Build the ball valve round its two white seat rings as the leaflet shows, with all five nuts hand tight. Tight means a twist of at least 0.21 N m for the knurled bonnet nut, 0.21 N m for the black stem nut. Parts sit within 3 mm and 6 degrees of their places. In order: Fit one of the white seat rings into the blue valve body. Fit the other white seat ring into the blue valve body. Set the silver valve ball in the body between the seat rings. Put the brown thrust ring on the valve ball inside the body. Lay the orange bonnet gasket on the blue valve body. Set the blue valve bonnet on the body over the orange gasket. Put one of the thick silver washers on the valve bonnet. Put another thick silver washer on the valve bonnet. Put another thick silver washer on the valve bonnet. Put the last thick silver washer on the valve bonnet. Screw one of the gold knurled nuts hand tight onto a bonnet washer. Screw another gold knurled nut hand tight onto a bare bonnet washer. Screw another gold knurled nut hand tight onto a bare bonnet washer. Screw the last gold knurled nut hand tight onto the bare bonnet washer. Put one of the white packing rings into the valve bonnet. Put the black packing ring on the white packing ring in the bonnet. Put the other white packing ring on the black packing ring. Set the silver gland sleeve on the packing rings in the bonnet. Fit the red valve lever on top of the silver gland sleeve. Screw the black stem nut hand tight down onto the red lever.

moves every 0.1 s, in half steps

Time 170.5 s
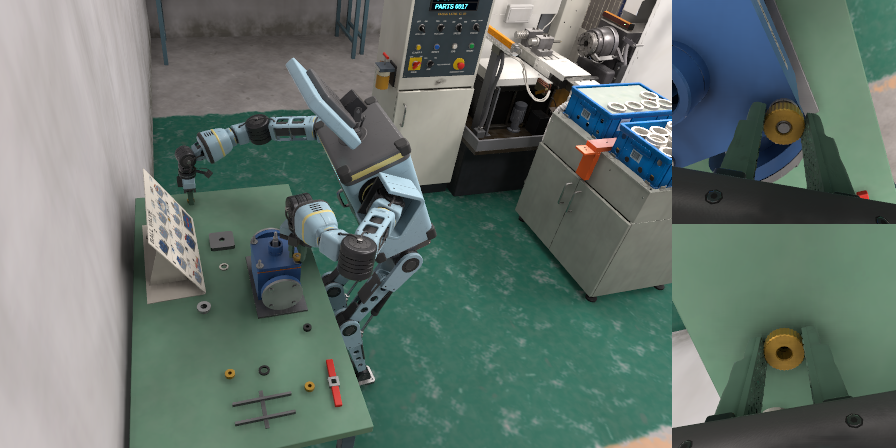C539 R378838683500600500528500404028e447765713 L495798564500600500590500456029e537734499

L502500501500602500494
L502500501500604500500
L502500501500604500500e500502500
L500500500499602502500
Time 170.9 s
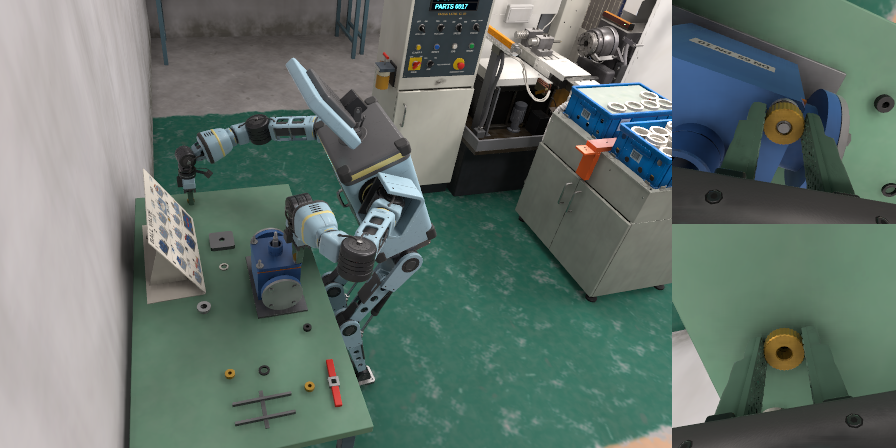C539 R378838683500600500528500404028e447765713 L496798564500600500532500405029e537735499

L500500500499602502500
L502500501500602500500e498502499
L502500501500602500500
L502500501500602500500
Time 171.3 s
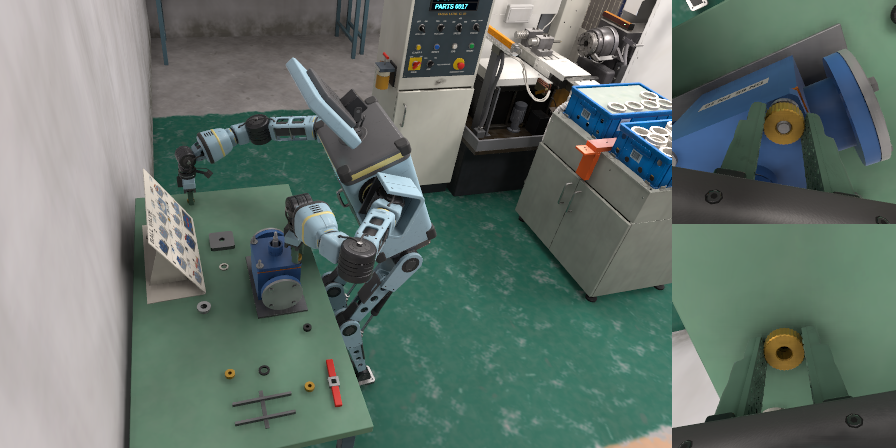C539 R378838683500600500528500404028e447765713 L496799564500600500456500410029e537736499

L502500501499602502500e497502501
L502500501499602502500
L502500501497604501500
L502500501498604499500e496504501
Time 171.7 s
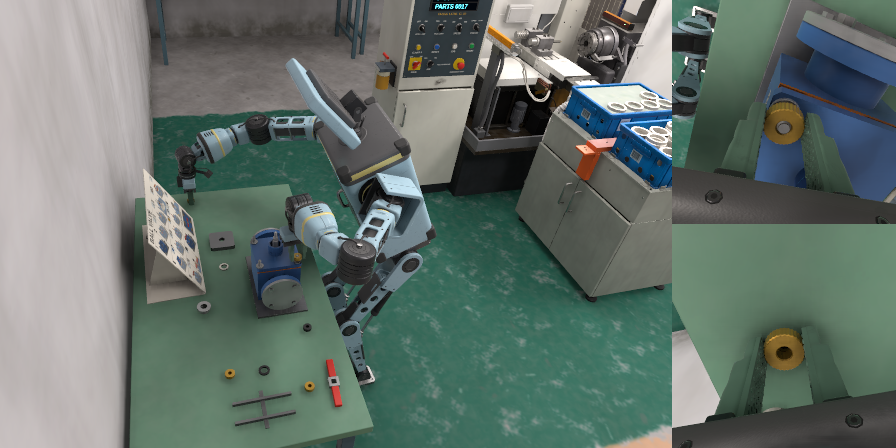C539 R378838683500600500528500404028e446765714 L495799564500600500405500468029e537737499

L501500503500602500500
L501500503500602500500e501498498
L502500501500602500500
L502500501499602502500
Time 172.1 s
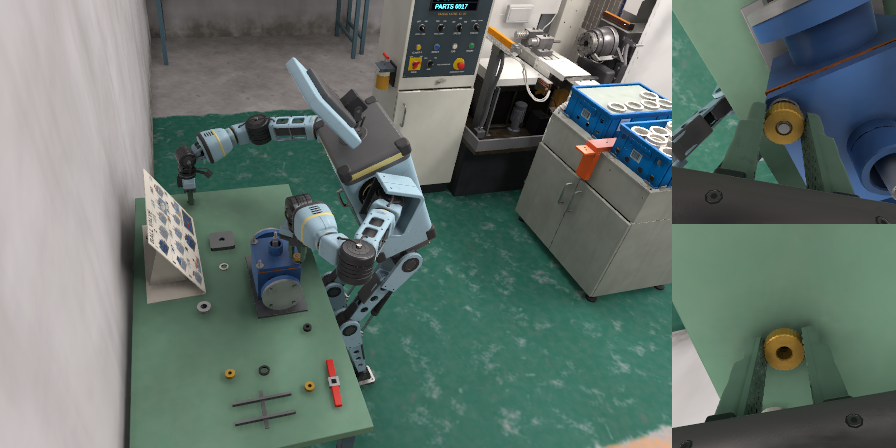C539 R378838683500600500528500404028e447765713 L495799564500600500406500535029e537737499

L502500501499602502500
L502500501500604500500e500498500
L502500501500602500500
L502500501500602500500
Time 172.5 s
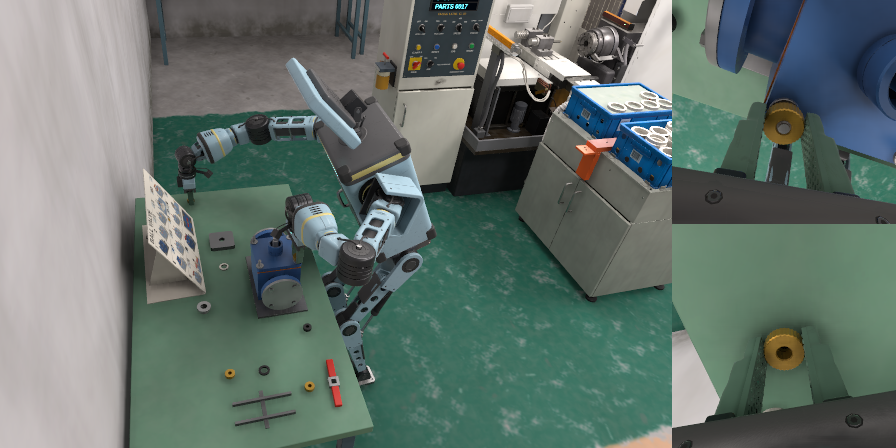C539 R378838683500600500528500404028e447765713 L495799564500600500467500594029e537738499

L502500501500602500500
L502500501500602500500e500500500
L502500501500604500500
L502500501500604500500
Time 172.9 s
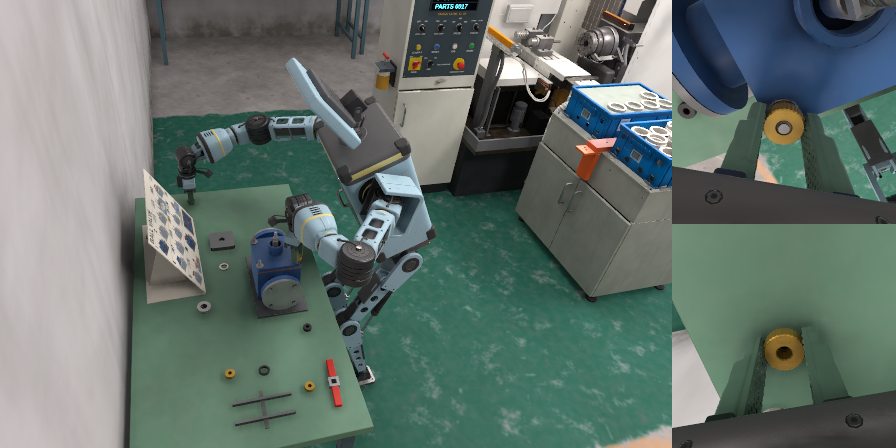C539 R378838683500600500528500404028e447765713 L495799564500600500544500590029e537739499

L502500501500590500510
L502500501500534500509e500498500
L502500501500474500500
L500500500500430500500
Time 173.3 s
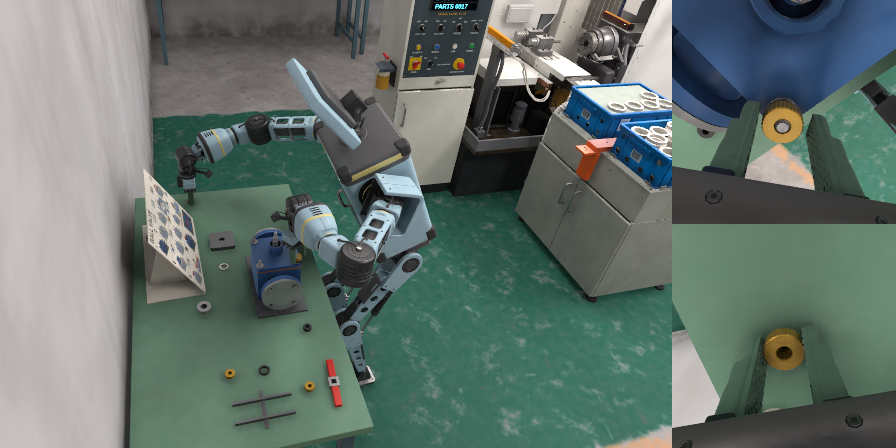C539 R378838683500600500528500404028e447765714 L496799564500600500553500585038e537739498

L498500499500406500500e499492502
L498500499500400500500
L500500500500398500500
L502500501500398500500
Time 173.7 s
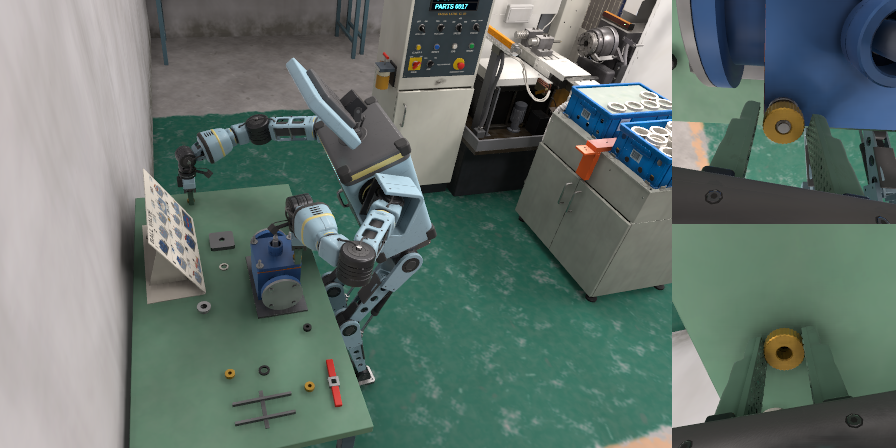C539 R378838683500600500528500404028e447765713 L496799564500600500479500598038e537739499

L500500500500398500500e500496500
L500500500500398500500
L500500500500398500500e499490502
L500500500501398498500
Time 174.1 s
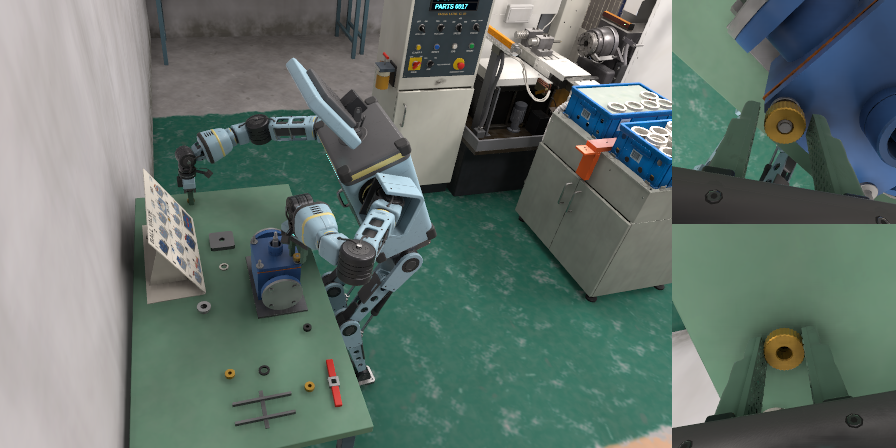C539 R378838683500600500528500404028e447765713 L496799564500600500416500555038e537738499

L500500500501398498500
L500500500500398500500
L500498500500398500500e499494502
L500500500502398501500
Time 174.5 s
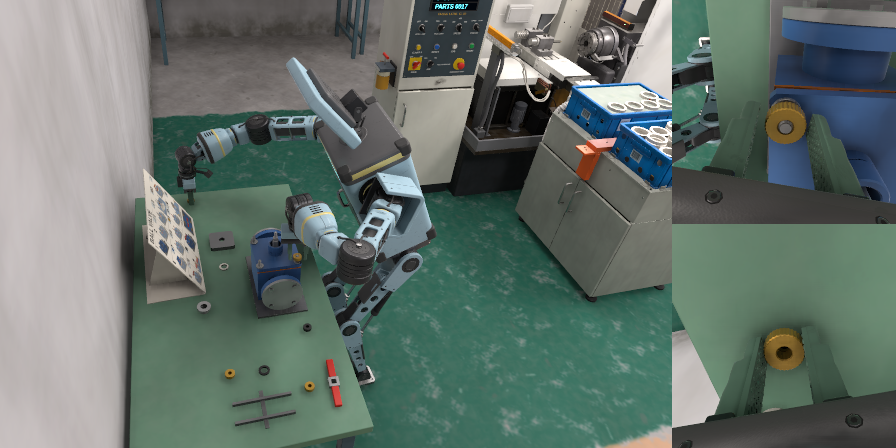C539 R378838683500600500528500404028e447765713 L496799564500600500402500480038e537737499

L500500500500398500500
L500500500501398498500e497494501
L500500500500398500500
L500500500500396500500
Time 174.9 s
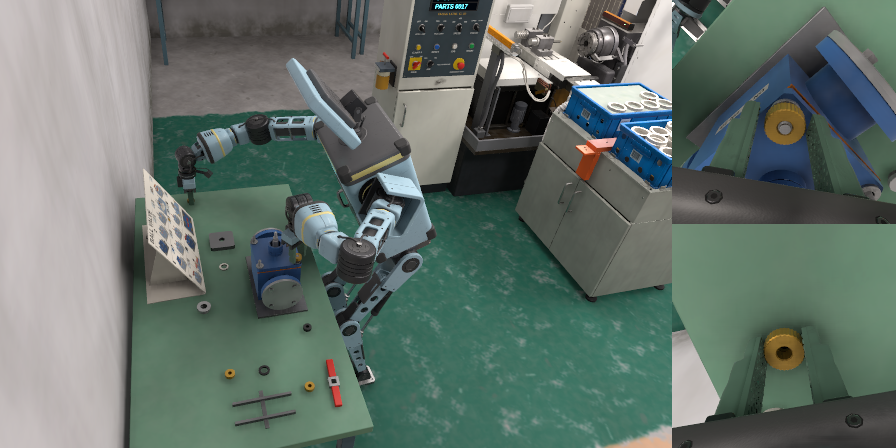C539 R378838683500600500528500404028e447765714 L496799564500600500445500417038e537736499

L500500500500398500500e501494498
L500500500500398500500
L500500500502398501500
L500500500503398499500e500496500
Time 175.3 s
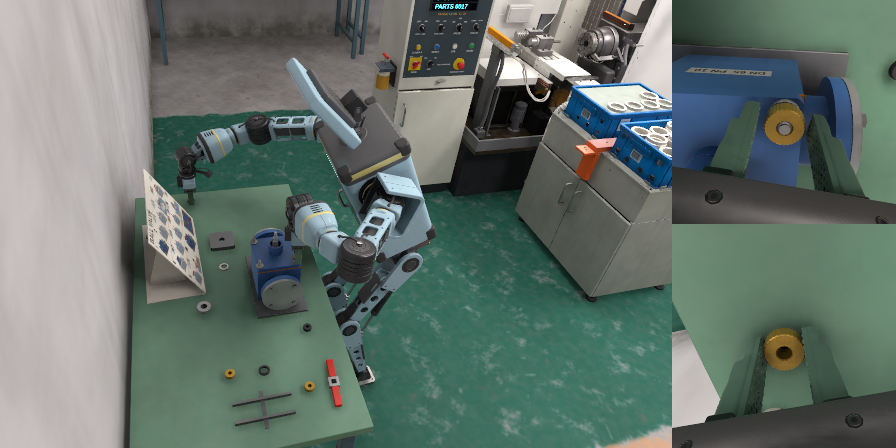C539 R378838683500600500528500404028e447765713 L496799564500600500510500401038e537736499

L500500500501398498500
L500500500500398500500
L500500500500398500500e504492501
L500500500500398500500
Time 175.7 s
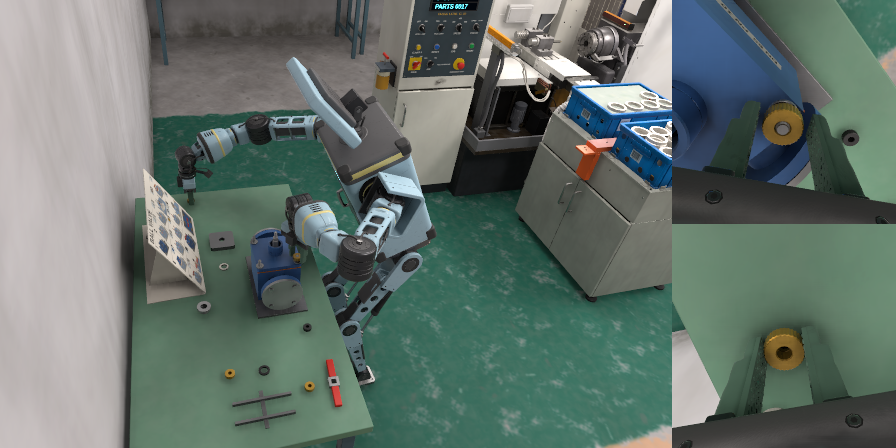C539 R378838683500600500528500404028e447765713 L496799564500600500583500444038e537734499

L500500500500398500500
L500502500500398500500e503498499
L500500500500404500500
L500498500500442500500
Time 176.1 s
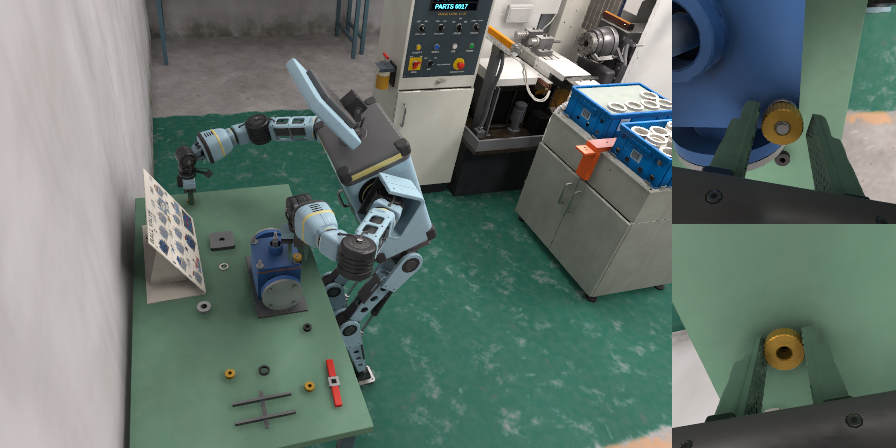C539 R378838683500600500528500404028e446765714 L496799564500600500599500513038e537734499

L500498500500480500500
hold
hold
L500500500500524500487
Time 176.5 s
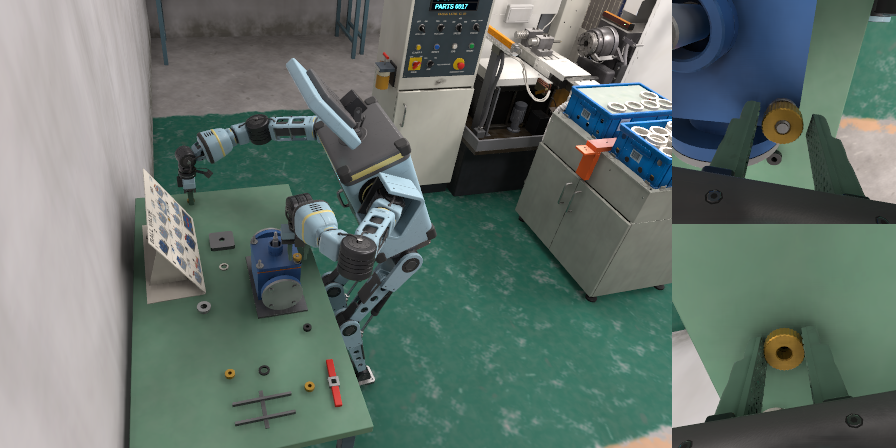C539 R378838683500600500528500404028e447765714 L496799564500600500599500514038e537734499

L500500500500550500500e500500500
L500500500500574500500
L502500501500594500500e500502500
L502500501500602500500
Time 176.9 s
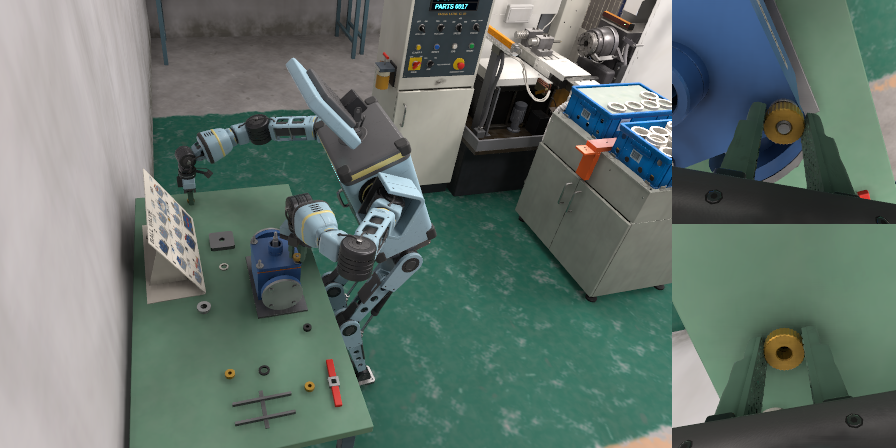C539 R378838683500600500528500404028e447765713 L495799564500600500589500455029e537734499

L502500501500602500494e499502502
L502500501500602500500
L502500501500602500500
L502500501500602500500e500502500
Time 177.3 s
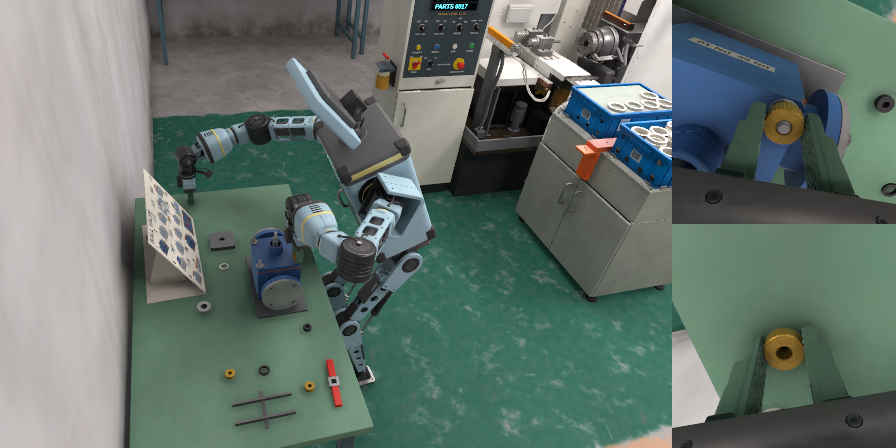C539 R378838683500600500528500404028e447765714 L496799564500600500532500405029e537736499

L502500501500602500500
L502500501500602500500
L502500501499604502500e500502500
L502500501499604502500
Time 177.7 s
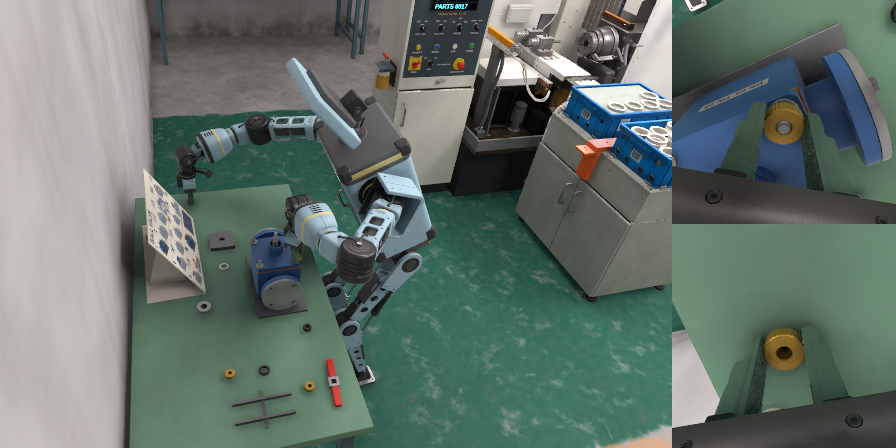C539 R378838683500600500528500404028e447765713 L496799564500600500455500411029e537736499

L502500501500602500500
L502500501498602499500e496502501
L502500501500602500500
L502500501500602500500
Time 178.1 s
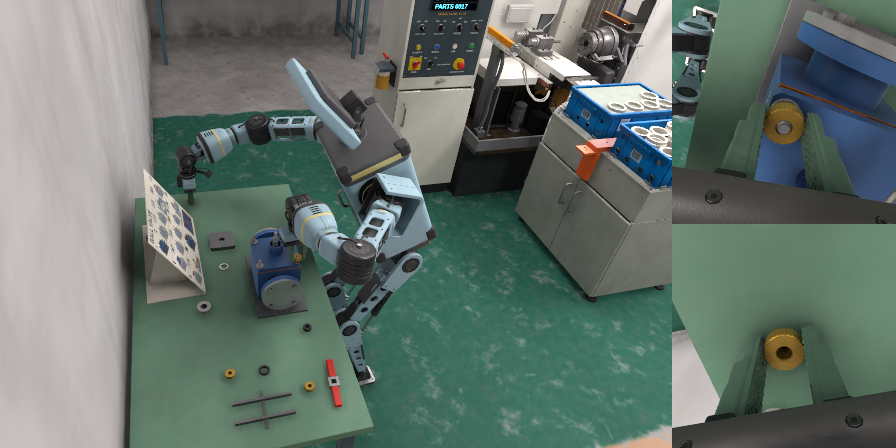C539 R378838683500600500528500404028e446765714 L495799564500600500405500468029e537737499

L502500501499602502500e499500502
L502500501499602502500
L502500501499602502500
L502500501500604500500e500502500
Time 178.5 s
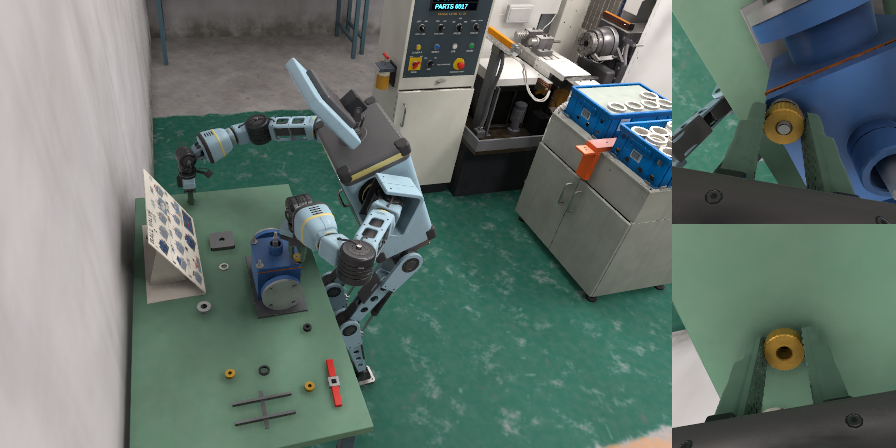C539 R378838683500600500528500404028e447765713 L495799564500600500410500544029e537738499

L502500501500604500500
L502500501499602502500
L502500501499602502500e500504500
L502500501500602500500
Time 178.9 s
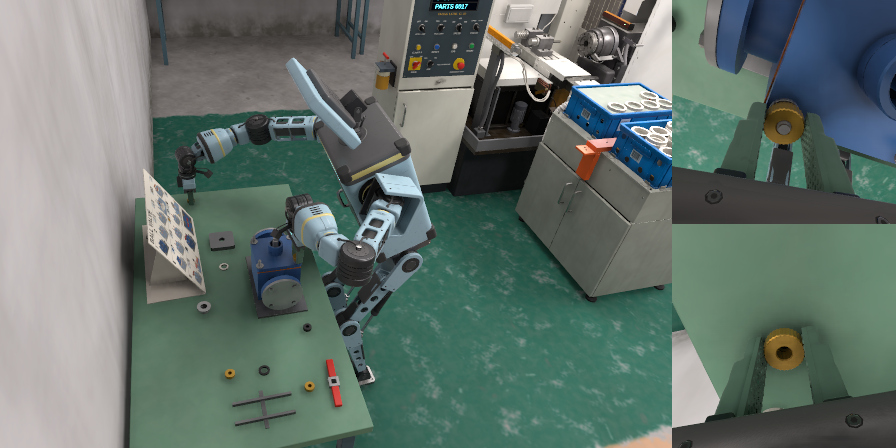C539 R378838683500600500528500404028e447765713 L495799564500600500468500595029e537738499

L502500501500602500500e499498502
L502500501500602500500
L502500501500602500500
L502500501500602500500
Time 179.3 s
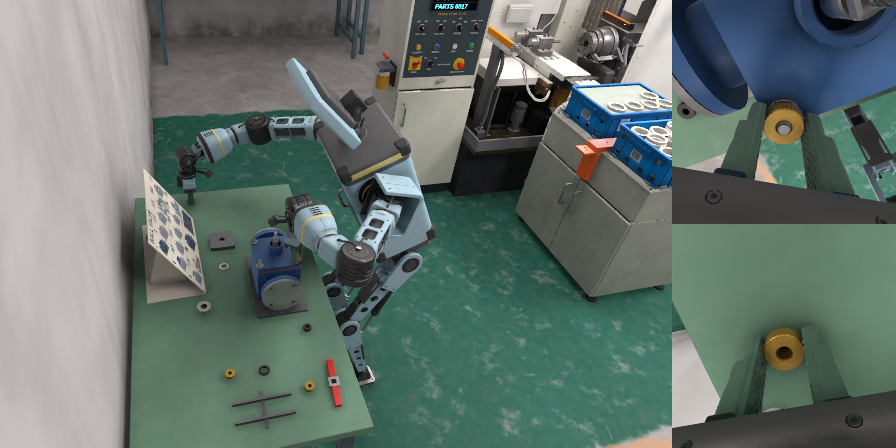C539 R378838683500600500528500404028e447765713 L495799564500600500544500590029e537739499

L502500501500592500510e500500500
L502500501500536500509
L502500501500474500500
L500500500500430500500
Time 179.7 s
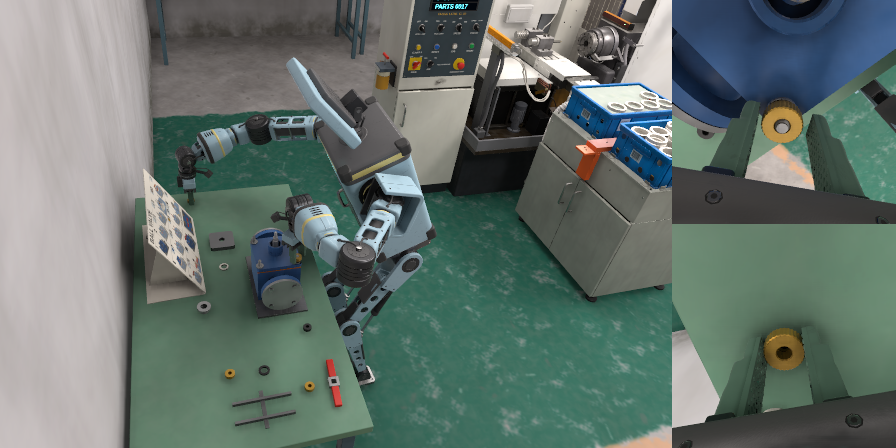C539 R378838683500600500528500404028e447765713 L496799564500600500553500584038e537739499

L498500499500406500500
L500500500500398500500e499492502
L500500500500398500500
L500500500500398500500
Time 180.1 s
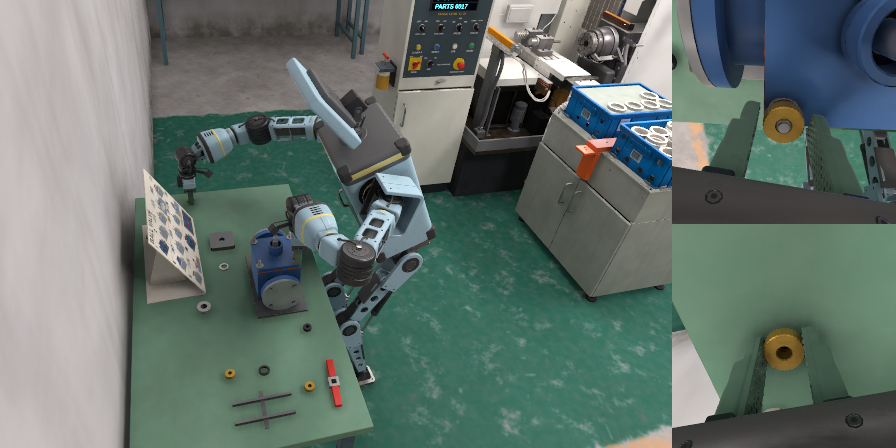C539 R378838683500600500528500404028e447765713 L496799564500600500480500598038e537738499

L500500500501398498500
L500500500500398500500e500492500
L500500500500398500500
L500500500500398500500
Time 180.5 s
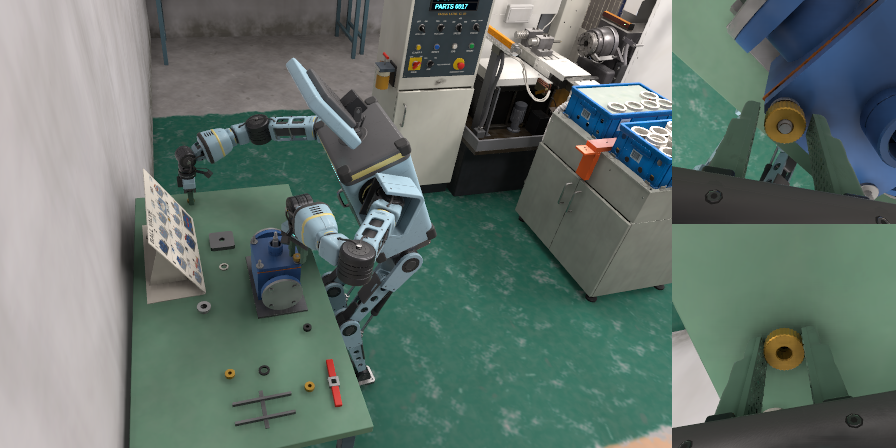C539 R378838683500600500528500404028e447765713 L496799564500600500416500555038e537738499

L500500500500398500500e500494500
L500500500500398500500
L500500500503398499500
L500500500503398499500e502494501
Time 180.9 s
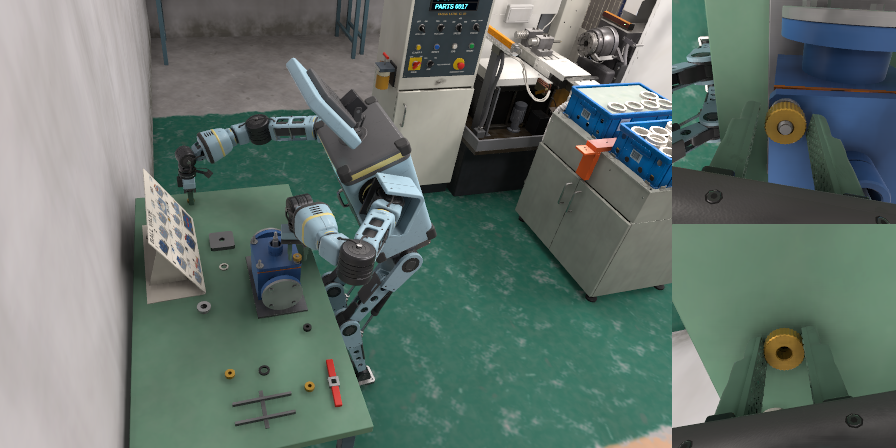C539 R378838683500600500528500404028e447765713 L496799564500600500402500480038e537738499

L500500500500398500500
L500500500500398500500
L500500500501398498500
L500500500501398498500e497494501
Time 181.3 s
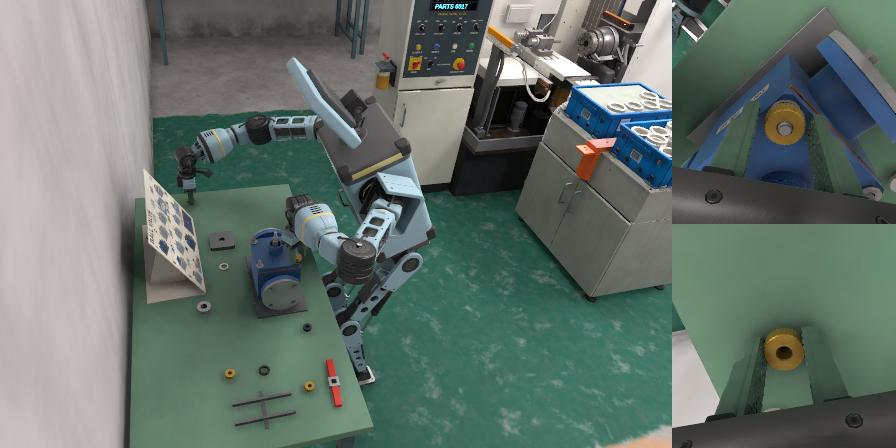C539 R378838683500600500528500404028e447765713 L496799564500600500444500417038e537737499

L500500500500398500500
L500500500500398500500
L500500500500398500500e498496499
L500500500500398500500
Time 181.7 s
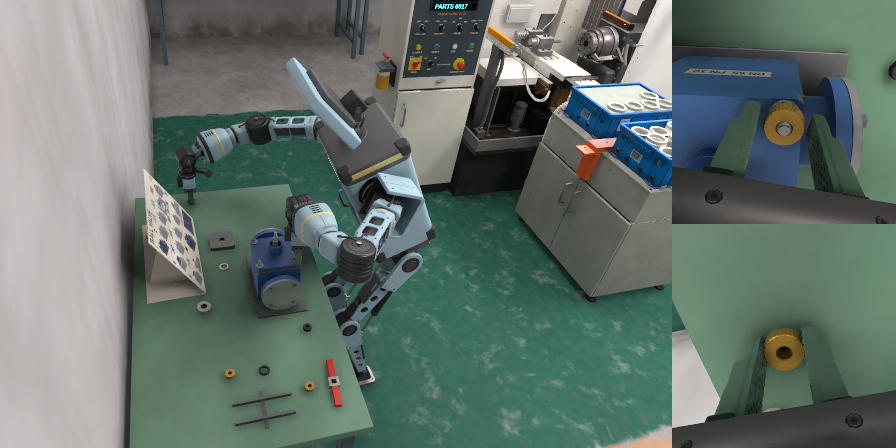C539 R378838683500600500528500404028e447765713 L496799564500600500519500402038e537736499

L500500500502398501500e503492503
L500500500502398501500
L500500500500398500500
L500500500501398498500
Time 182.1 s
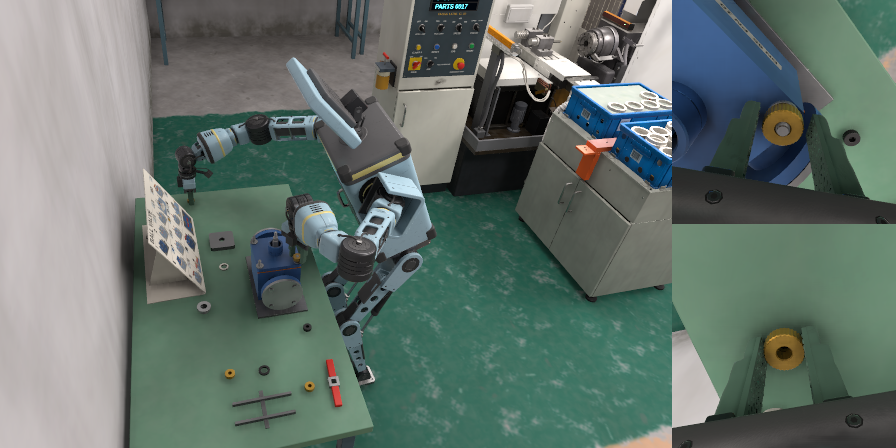C539 R378838683500600500528500404028e447765713 L496799564500600500583500444038e537735499

L500500500501398498500e502492501
L500500500500398500500
L500500500500404500500
L500500500500440500500
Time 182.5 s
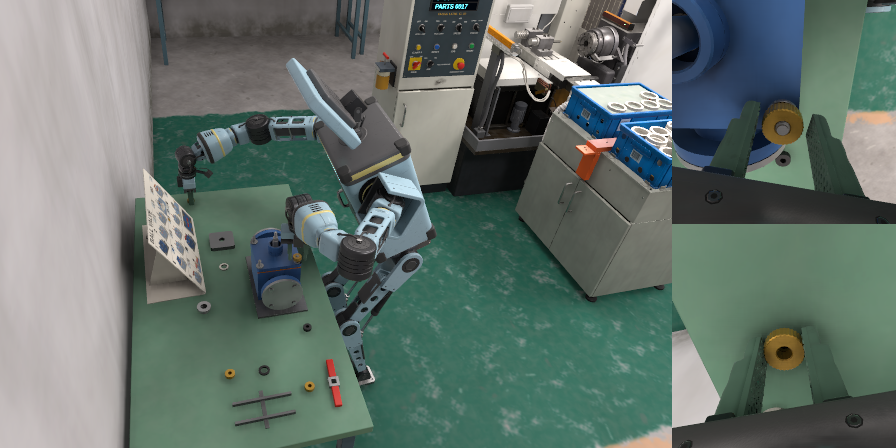C539 R378838683500600500528500404028e447765714 L496799564500600500599500513038e537734499

L500500500
hold
hold
L500500500500524500487
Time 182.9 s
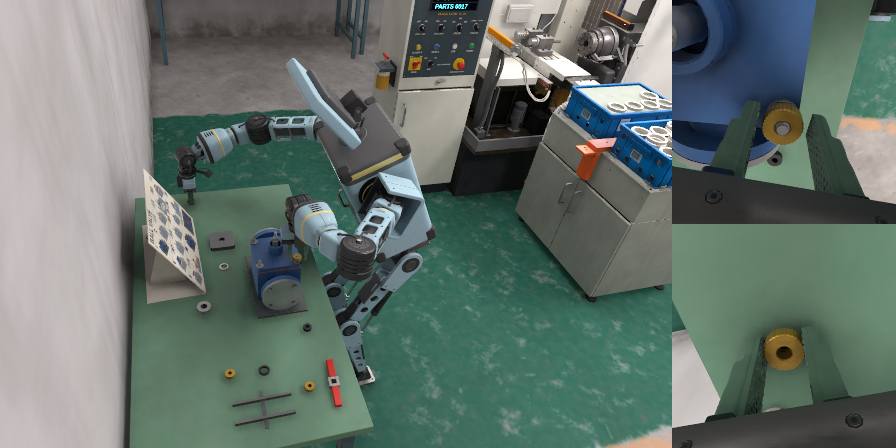C539 R378838683500600500528500404028e447765714 L496799564500600500599500513038e537734499

L500500500500550500500e503498497
L500500500500574500500
L502500501500592500500
L500500500500600500500e503504497
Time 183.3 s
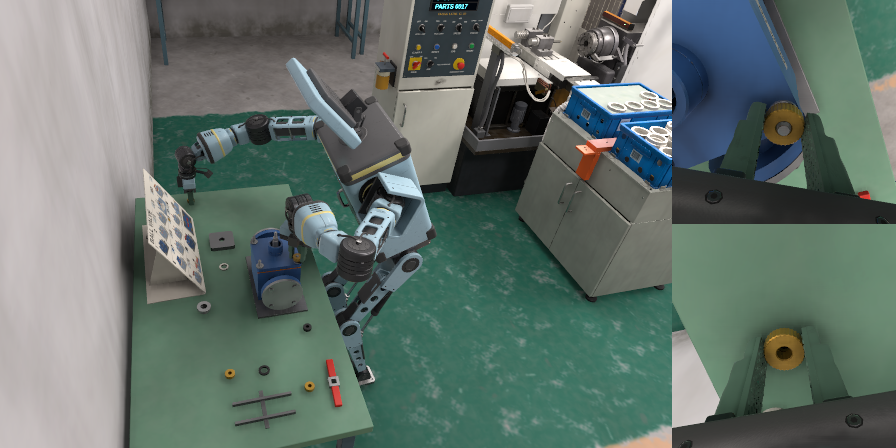C539 R378838683500600500528500404028e447765713 L496799564500600500589500455029e537735499

L500500500500602500494
L500500500500602500500e500502500
L500500500500602500500
L500500500499602502500
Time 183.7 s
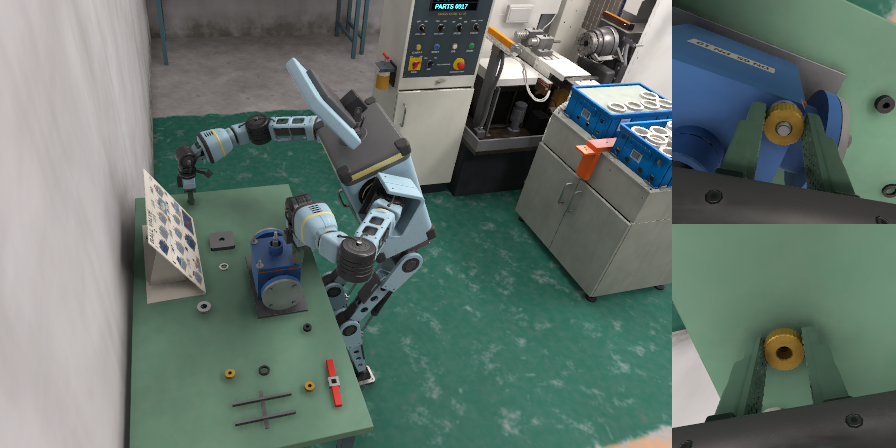C539 R378838683500600500528500404028e447765713 L496799564500600500531500405029e537735499

L500500500499602502500e500500500
L500500500500604500500
L500500500500604500500
L500500500500602500500e501502498
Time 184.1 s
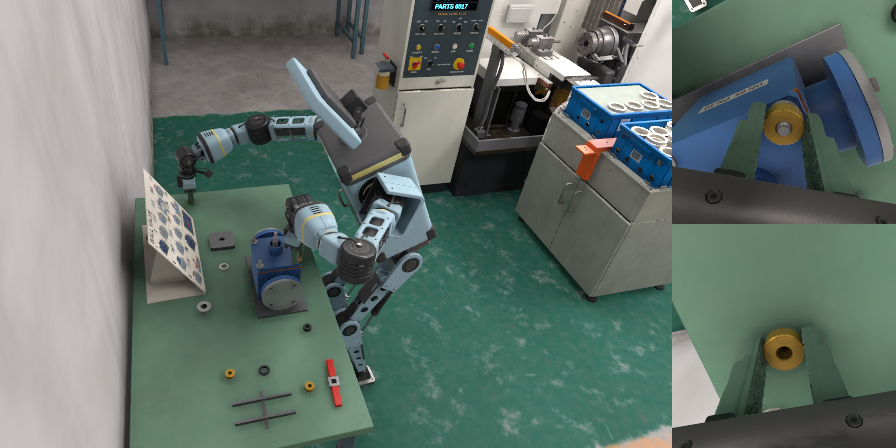C539 R378838683500600500528500404028e447765713 L496799564500600500455500411029e537737499

L499500502500602500500
L499500502499602502500
L499500502499602502500e501502498
L501500503499602502500
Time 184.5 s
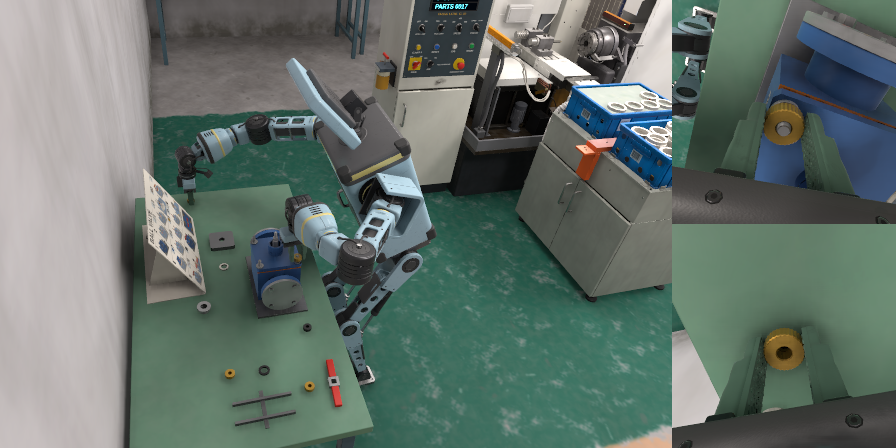C539 R378838683500600500528500404028e447765713 L496799564500600500405500468029e537737499

L501500503499602502500
L501500503500602500500e497500501
L501500503500602500500
L501500503500604500500
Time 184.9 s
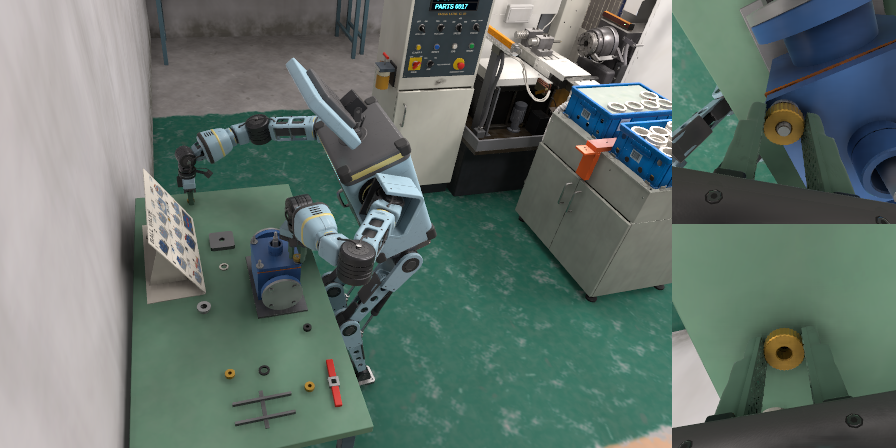C539 R378838683500600500528500404028e447765713 L495799564500600500410500544029e537738499

L501500503500604500500e501500498
L501500503499602502500
L501500503499602502500
L502500501500602500500
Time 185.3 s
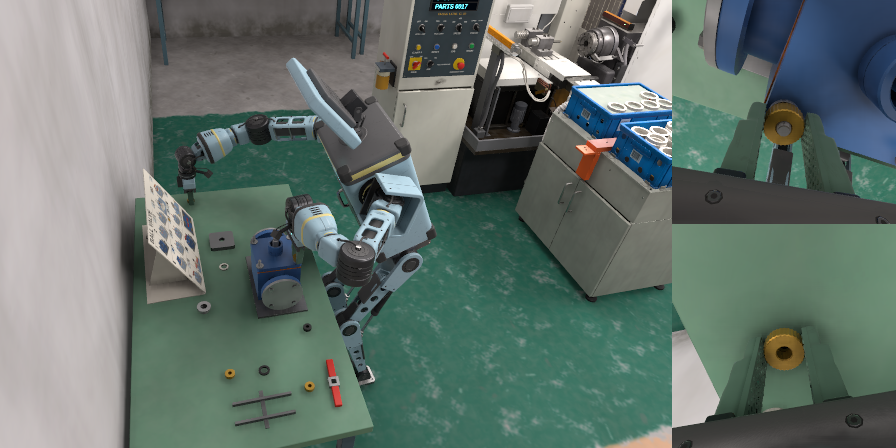C539 R378838683500600500528500404028e447765713 L495799564500600500468500595029e536739499

L502500501500602500500e499500502
L502500501500602500500
L502500501500602500500
L502500501500602500500e500502500
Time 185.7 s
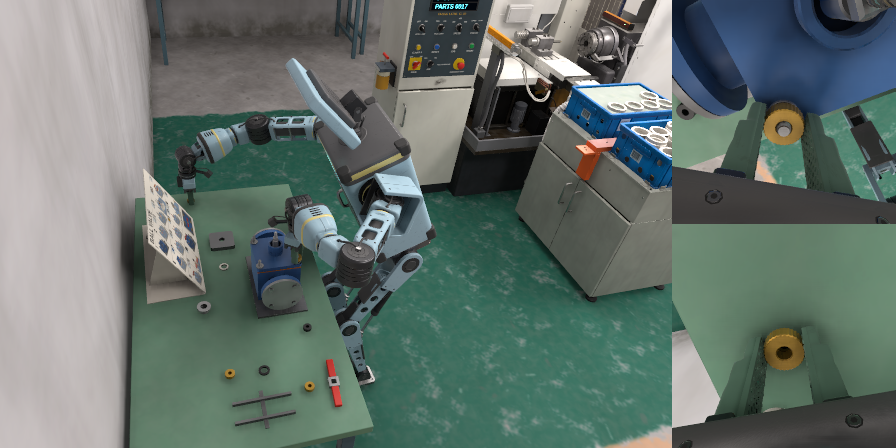C539 R378838683500600500528500404028e447765714 L495799564500600500535500594029e537740498

L502500501500592500510
L502500501500536500509
L502500501500474500500
L500500500500430500500
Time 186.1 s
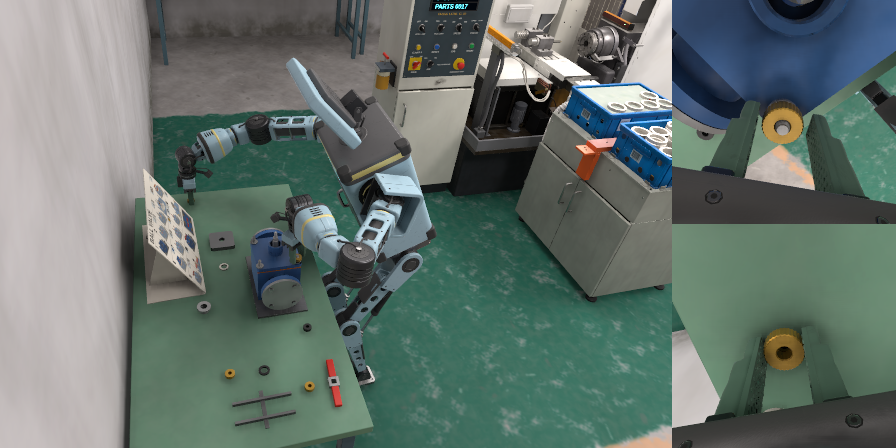C539 R378838683500600500528500404028e447765713 L496799564500600500553500585038e537740498

L500500500500406500500e499492502
L500500500500398500500
L500500500500398500500
L500500500501398498500e500494500
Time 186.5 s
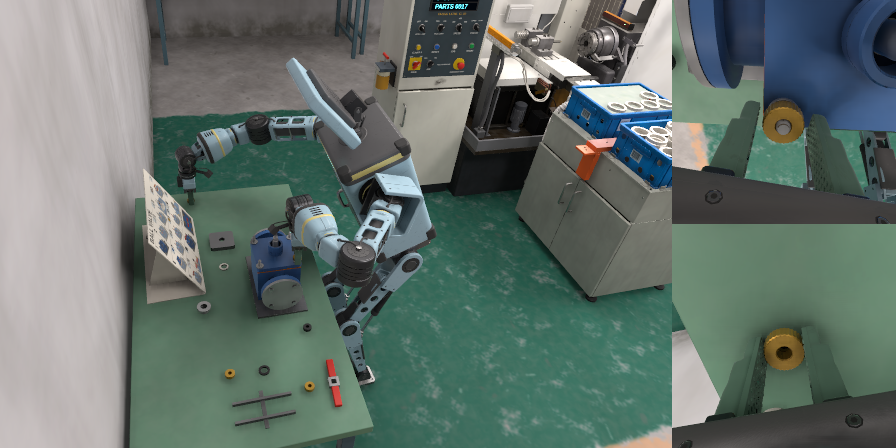C539 R378838683500600500528500404028e447765713 L496800564500600500479500598038e537739499

L500500500501398498500
L500500500500398500500
L500500500500398500500
L500500500500398500500e500494500
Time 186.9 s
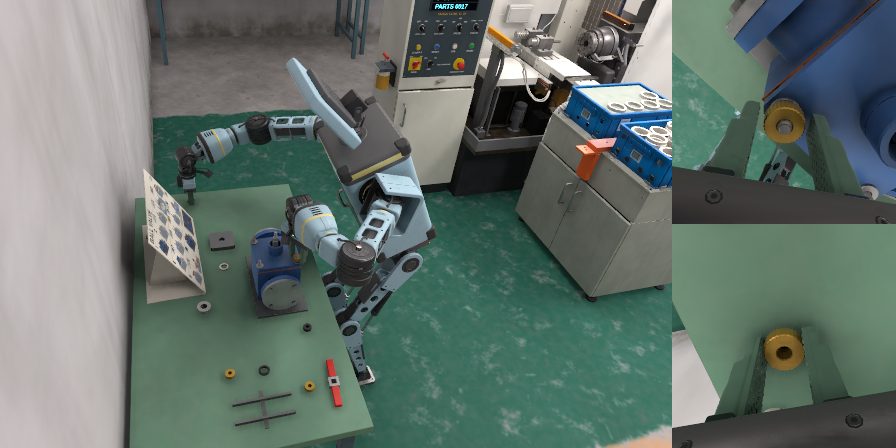C539 R378838683500600500528500404028e447765713 L496799564500600500416500555038e537739499

L500500500500398500500
L500500500500398500500
L500500500501398498500e500492500
L500500500501398498500
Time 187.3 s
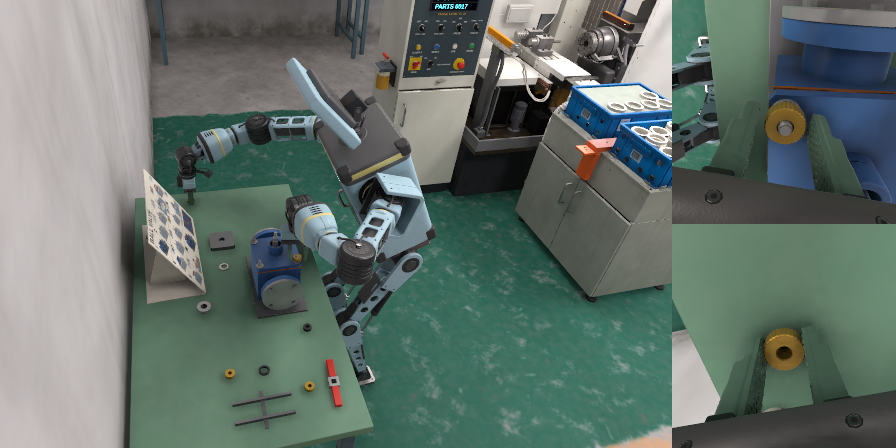C539 R378838683500600500528500404028e447765713 L496799564500600500402500480038e537737499

L500500500500398500500
L500500500500398500500
L500500500500398500500e500492500
L500500500500398500500
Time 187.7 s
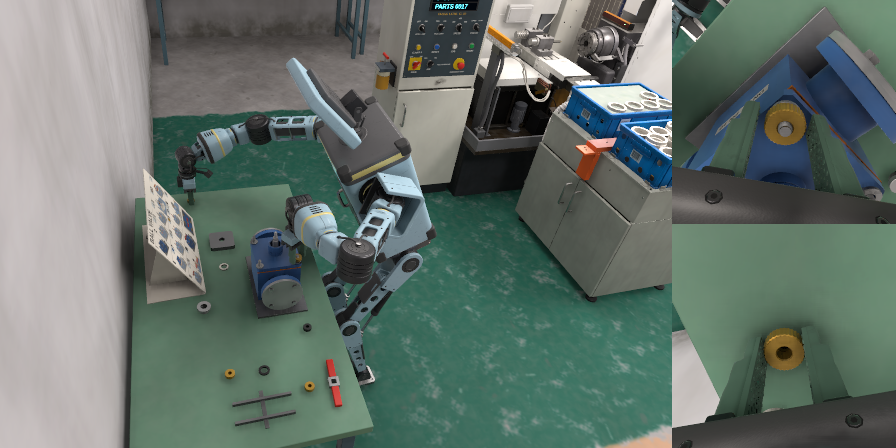C539 R378838683500600500528500404028e447765713 L496799564500600499445500417038e536736499

L500500500502398501500
L500500500503398499500
L500500500501398498500e498492499
L500500500500398500500
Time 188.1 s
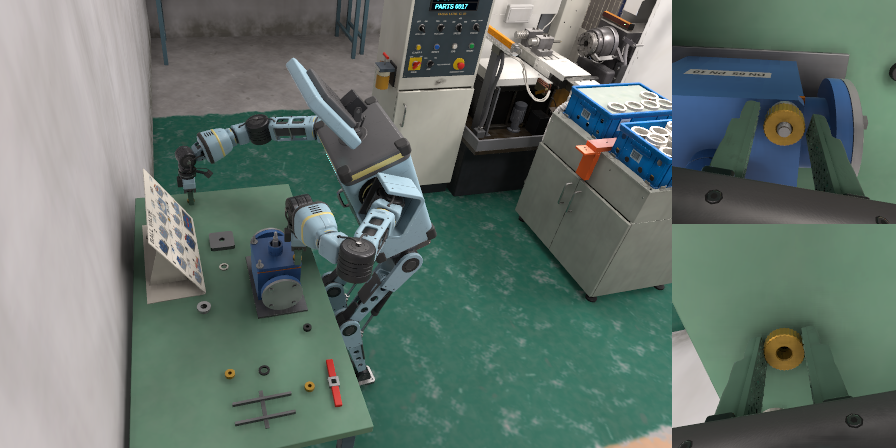C539 R378838683500600500528500404028e447765713 L496799564500600500520500402038e536736499

L500500500500398500500
L500500500500398500500e500496500
L500500500500398500500
L500500500500398500500e500494500
